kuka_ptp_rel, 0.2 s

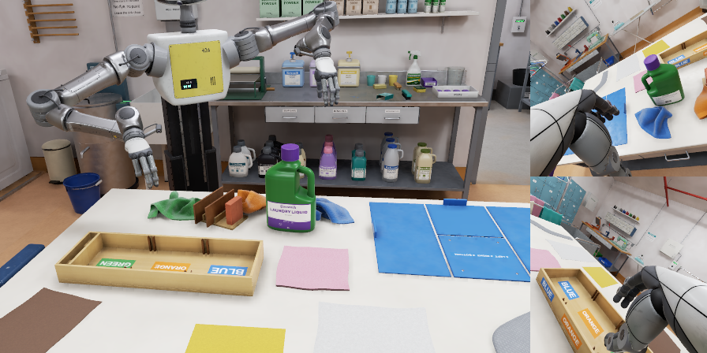R joints 27 72 -51 122 6 -56 87, 634 -345 218, 35 3 -93, 93 -12 35, 50, tips 13 18 134, 25 84 135, 6 84 135, -11 43 71. L joints 88 99 -92 138 66 -48 55, 543 335 364, 0 0 -100, -97 26 0, 104, tips 9 10 133, 25 -112 135, 7 -113 135, -11 -113 131. Torso joints 893. Base. Camera 1878 -572 746, -82 40 -40, 45 89 -4

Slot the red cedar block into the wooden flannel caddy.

R: PTP_REL {A1 6.67, A2 -8.42, A3 -4.22, A4 -1.58, A5 5.16, A6 -5.94, A7 -10.26}
R: GRIP(50.1)
L: PTP_REL {A1 -0.03, A2 0.04, A3 -0.01, A4 0.13, A5 -0.15, A6 -0.02, A7 0.14}
